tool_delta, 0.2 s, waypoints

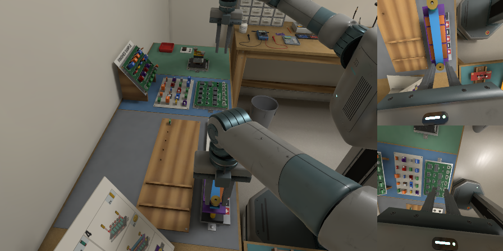R 159 434 999, -1 100 0, 99 1 -11, 28. L 89 560 332, 0 100 0, 100 0 -8, 33. Base. Camera 669, 2 67 75, 100 -3 0

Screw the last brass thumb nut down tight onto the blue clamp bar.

R500500500 L500499500500500522481 B500500500
